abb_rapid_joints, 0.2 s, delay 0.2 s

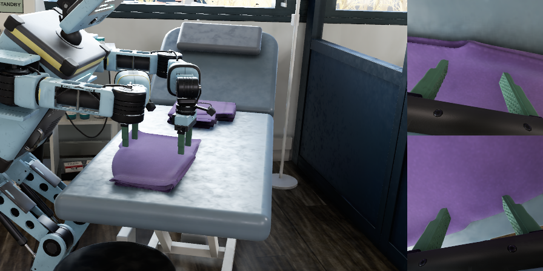R joints 121 3 -92 114 85 -90 116, 338 55 763, 0 -1 -100, -9 -100 1, 77. L joints 123 17 -92 89 88 -88 -113, 536 37 762, -1 1 -100, -9 -100 -1, 77. Torso joints 267. Base. Camera 828 -1588 1358, -13 94 -32, 99 15 4
T_ROB_R: MoveAbsJ [120.9,3.3,-92.0,114.2,84.9,-90.2,115.9], vmax, fine, tool0;
T_ROB_R: g_MoveTo 77.3;
T_ROB_L: MoveAbsJ [122.9,16.6,-92.0,88.5,87.7,-87.7,-113.3], vmax, fine, tool0;
T_ROB_L: g_MoveTo 76.7;
Set_torso [266.9];
Set_base [0.0,0.0,0.0];

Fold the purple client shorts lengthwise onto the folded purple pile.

T_ROB_R: MoveAbsJ [118.1,3.7,-94.9,112.2,81.1,-88.2,113.9], vmax, fine, tool0;
T_ROB_L: MoveAbsJ [119.9,17.1,-93.4,89.6,84.8,-85.4,-112.3], vmax, fine, tool0;
Set_base [-0.2,0.1,0.0];
